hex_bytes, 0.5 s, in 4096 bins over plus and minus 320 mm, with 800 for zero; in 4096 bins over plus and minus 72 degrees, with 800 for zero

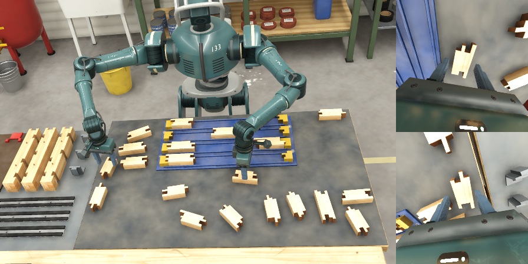R -535 1278 1241, 0 100 -1, -97 0 24, 59. L 34 1276 1134, 0 100 0, -23 0 -97, 59. Base. Camera 1332, -8 68 73, 99 12 0

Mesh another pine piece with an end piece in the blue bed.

80080080080080080075E7FC80D8B37FA7F9800762800800800
